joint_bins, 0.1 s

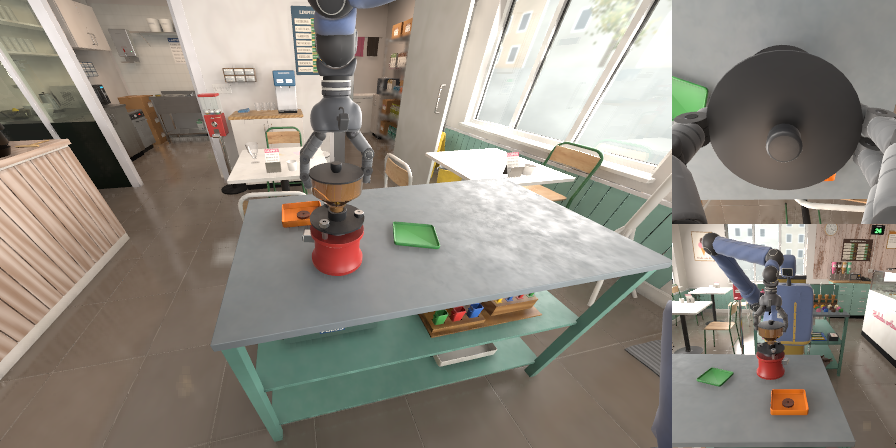R joints 143 24 -118 108 -72 44 78, 667 -80 1113, 0 0 -100, 0 100 0, 125, tips 0 -76 177, 15 71 178, -15 71 178. Torso joints 501. Camera 143 -15 1335, 82 -10 -57, -12 -99 0

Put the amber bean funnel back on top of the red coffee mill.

128 128 128 127 128 128 128 184 128 128 128 128 128 128 128 128 128 128
